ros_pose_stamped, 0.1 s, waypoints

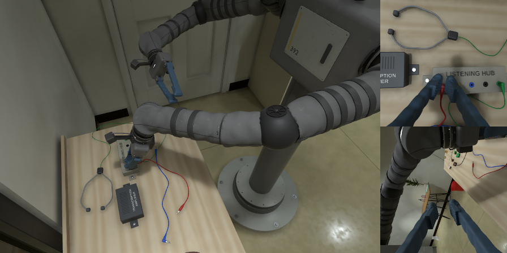R 499 -146 206, 3 97 -24, 41 -23 -88, 22. L 717 -65 48, 37 -14 -92, -30 -95 2, 6. Camera 723 413 784, -28 -56 -78, -89 45 0
right_pose: {position: {x: 0.4993, y: -0.1455, z: 0.2063}, orientation: {x: -0.772, y: -0.154, z: -0.142, w: 0.600}}
right_gripper: {position: 0.0220}
left_pose: {position: {x: 0.7166, y: -0.0655, z: 0.0482}, orientation: {x: 0.968, y: -0.148, z: 0.196, w: 0.043}}
left_gripper: {position: 0.0060}

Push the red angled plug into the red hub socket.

right_pose: {position: {x: 0.4996, y: -0.1450, z: 0.2062}, orientation: {x: -0.773, y: -0.148, z: -0.140, w: 0.601}}
left_pose: {position: {x: 0.7166, y: -0.0656, z: 0.0467}, orientation: {x: 0.968, y: -0.153, z: 0.196, w: 0.045}}
left_gripper: {position: 0.0132}
